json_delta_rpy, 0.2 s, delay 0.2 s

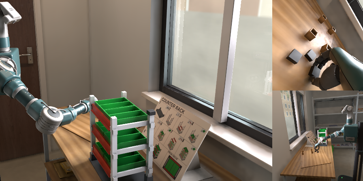R 576 -54 25, 9 -14 -99, 83 56 0, 23, tips 15 27 125, 24 65 125, 6 66 125, -10 40 66, -22 39 59. Base. Camera 394 -1628 776, 21 93 -30, 98 -21 2

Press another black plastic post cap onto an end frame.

{"arm": {"position": {"x": 0.0, "y": 0.2, "z": 10.4}, "grip": 0.08, "index": {"index_x": -0.1, "index_y": -1.6, "index_z": -0.1}, "middle": {"middle_x": 0.1, "middle_y": -1.2, "middle_z": 0.2}, "ring": {"ring_x": 0.0, "ring_y": 0.5, "ring_z": -1.8}, "little": {"little_x": 0.1, "little_y": 0.3, "little_z": -1.3}}}
